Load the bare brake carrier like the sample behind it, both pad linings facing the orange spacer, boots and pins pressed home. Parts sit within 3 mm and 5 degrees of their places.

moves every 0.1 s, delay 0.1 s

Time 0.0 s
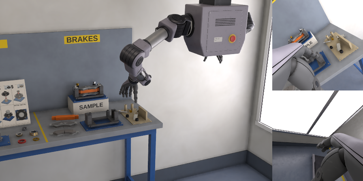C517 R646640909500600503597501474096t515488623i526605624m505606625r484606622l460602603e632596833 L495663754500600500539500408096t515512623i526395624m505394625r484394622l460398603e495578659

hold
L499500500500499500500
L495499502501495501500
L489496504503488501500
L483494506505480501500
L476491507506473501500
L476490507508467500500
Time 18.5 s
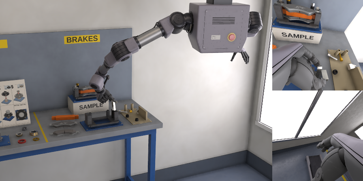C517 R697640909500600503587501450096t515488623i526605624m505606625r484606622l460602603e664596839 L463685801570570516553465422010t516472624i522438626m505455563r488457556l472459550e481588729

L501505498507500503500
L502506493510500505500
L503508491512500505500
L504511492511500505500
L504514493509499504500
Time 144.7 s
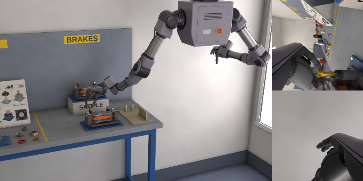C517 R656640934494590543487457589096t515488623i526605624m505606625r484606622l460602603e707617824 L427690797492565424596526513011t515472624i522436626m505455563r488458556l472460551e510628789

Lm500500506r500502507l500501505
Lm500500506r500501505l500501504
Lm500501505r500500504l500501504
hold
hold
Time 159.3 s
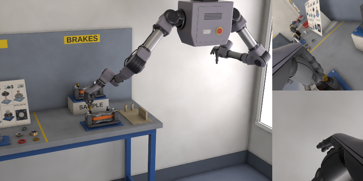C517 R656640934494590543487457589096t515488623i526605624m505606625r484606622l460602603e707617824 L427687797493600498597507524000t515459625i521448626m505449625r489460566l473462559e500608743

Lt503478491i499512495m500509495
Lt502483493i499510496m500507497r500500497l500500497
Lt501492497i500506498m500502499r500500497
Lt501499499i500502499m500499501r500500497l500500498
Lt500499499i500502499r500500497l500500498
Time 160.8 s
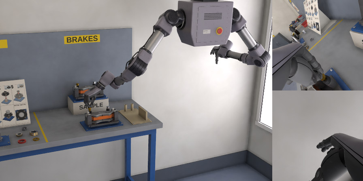C517 R656640934494590543487457589096t515488623i526605624m505606625r484606622l460602603e707617824 L427693797494600498597507523000t514456623i521448626m505449624r488459561l473461555e504613747

L501517498t502494498m500503499
L501518497t503492498
L503519496t503490498m500504499
L503518495t504489497i500505498m500504498
L503513494t504488497i500506498m500505498
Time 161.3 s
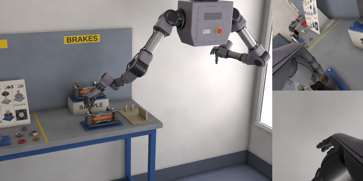C517 R655641934494590543487457589096t515488623i526605624m505606625r484606622l460602603e707617824 L426694798494600498597507523000t512457624i521450625m505449625r489459562l473462556e505615748

L503507494501499500500t505487495m500505497
L502501495t504486495i499507497m500506497
L501496497t503487495r500500499
L500495498t503485495i499509496m500507497
Lt503484494i499510496m500507496l500499499
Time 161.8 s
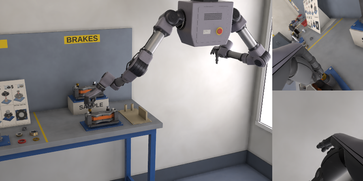C517 R656640934494590543487457589096t515488623i526605624m505606625r484606622l460602603e708617824 L427692797494600498597507524000t514456624i521449625m505449625r488459561l473462556e504613746

Lt503483493m500508496
Lt503485494i499509496m500507496
Li499510496
Lt503484493
Lt504482492i499511495m500508495r500500499
Lt503489496i499508497m500505497r500499497l500499498
Lt502497499i500504499m500501500
Lt501499499i500502499m500501500r500499497l500499498
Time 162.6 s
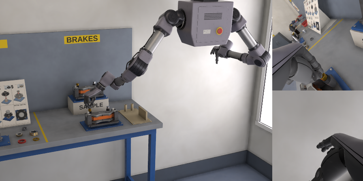C517 R656640934494590543487457589096t515488623i526605624m505606625r484606622l460602603e708617824 L427692797494600498597507524000t514456624i521448626m505449625r488458558l472460553e504612746

Lt501500499i500502499m500501500r500500499l500501500
Lm500501500r500501502l500501501
L501499500t501498499
L503494501m500501499l500500501
L507487503r500500501
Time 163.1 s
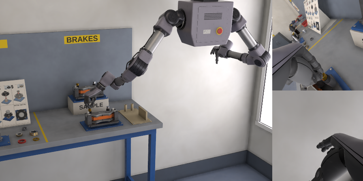C517 R656640934494590543487457589096t515488623i526605624m505606625r484606622l460602603e708617824 L428691797494600499597507524000t514458624i521448626m505449625r488459560l473461554e503612745

L520488509
L535494516
L546500520
L548501522
L543503519
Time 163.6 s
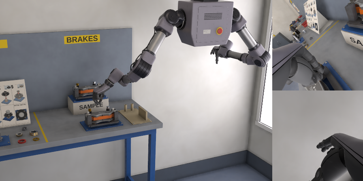C517 R656640934494590543487457589096t515488623i526605624m505606625r484606622l460602603e707617824 L445688805493600498597507524000t514458623i521448626m505449625r488459560l473461554e513617743

L537507517
L523512510
L510516504
L501515500
L499513500
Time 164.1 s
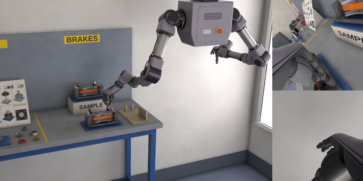C517 R656640934494590543487457589096t515488623i526605624m505606625r484606622l460602603e707617824 L455694810493600498597507524000t514458624i521449625m505450624r488459560l473461554e524625748

L500513499m500501500
L501517499t503485494i499507497m500506497r500500501l500501501
L502518498t506471486i499514494m500513493r500499500
Lt509461477i498521490m500517489r500499498l500500499
L502513496i498521490l500499498
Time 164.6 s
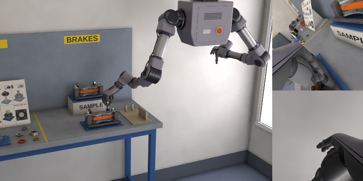C517 R655641934494590543487457589096t515488623i526605624m505606625r484606622l460602603e707617824 L455694810493600498597507523000t511458623i521451625m505450624r488458560l473462555e525625750

L501506496r500499497
L501499496t510461478i498521489l500499498
L501493496r500500498l500499498
L500492497
Lt507471484i499515492m500516491r500500499
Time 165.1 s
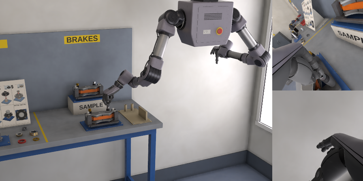C517 R656640934494590543487457589096t515488623i526605624m505606625r484606622l460602603e708617824 L456692809494600498597507524000t512453622i520452625m505449625r488457556l472460552e524624747

Lt507472485m500515491
Li499514493m500515492r500500501
Lt507470484i499516492m500516491
L500500500t508469482m500517490
Lt508471483i499515492m500516490
Lt507479488i499511494m500512493r500499498l500499498
Lt506484491i499508496m500509495
L500499500t505488493i499506497m500507496
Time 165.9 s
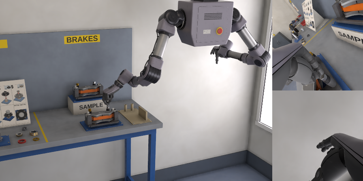C517 R656640934494590543487457589096t515488623i526605624m505606625r484606622l460602603e708617824 L456692809494600498597507524000t512454622i521450625m505448625r488457556l472459550e523624747

L500492500t504495496i500499500m500500499r500501500l500501501
L500482499t502518502i502480504m500481503r500502505l501502505
L503479496t502539502i503463503m500464503r500503509l501504507
L506483492t501543502i503468502m500466502r500501507l500501506
L510487489t500529500i502476498m500477499r500501506l500501505
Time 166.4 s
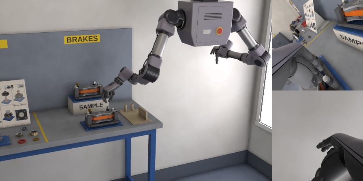C517 R656640934494590543487457589096t515488623i526605624m505606625r484606622l460602603e708617824 L456685808493600499597507524039t515478624i523424629m505424628r489459562l473462555e521620742

L511488487i501490498m500491498l500500504
L513488486t500503500i500496498
L513487485m500500499l500500501
L513487485t500499500
L512488486
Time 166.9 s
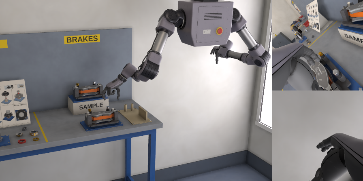C517 R656640934494590543487457589096t515488623i526605624m505606625r484606622l460602603e708617824 L463678801493600499597507524073t515498624i524410626m505409626r489460566l473462560e519611732

L512488486
L512487485
L512488486t500499501i500501500m500501500
L512489486
L511490488
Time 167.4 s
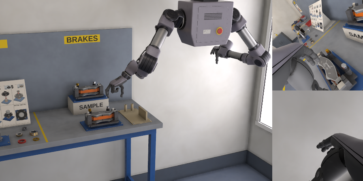C517 R656640934494590543487457589096t515488623i526605624m505606625r484606622l460602603e708617824 L469672794493600499597507524071t515496624i524410626m505410626r489460566l473462560e515599723

L509491489
L507492491
L506493492
L505495495
L504497496
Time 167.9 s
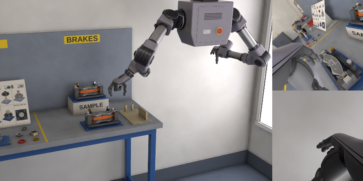C517 R656640934494590543487457589096t515488623i526605624m505606625r484606622l460602603e708617824 L473667789493600499597507524070t515496625i524411626m505411626r489460566l473462560e511590720

hold
L500499499
hold
hold
hold
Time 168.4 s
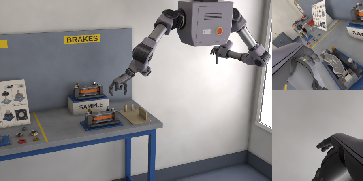C517 R656640934494590543487457589096t515488623i526605624m505606625r484606622l460602603e708617824 L474667788493600499597507524070t515496625i524411626m505411626r489460566l473462560e510588719

hold
hold
hold
hold
hold
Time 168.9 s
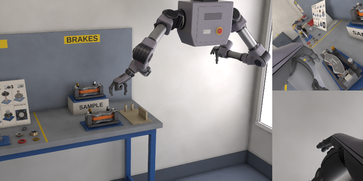C517 R656640934494590543487457589096t515488623i526605624m505606625r484606622l460602603e708617824 L474667788494600498597507524070t515496625i524411626m505411626r489460566l473462560e510588719

hold
hold
hold
hold
hold
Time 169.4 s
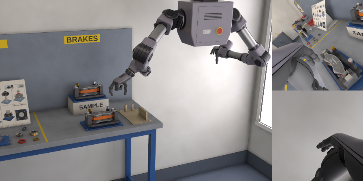C517 R656640934494590543487457589096t515488623i526605624m505606625r484606622l460602603e707617824 L474667788494600498597507524070t515496625i524411626m505411626r489460566l473462560e510588719

done
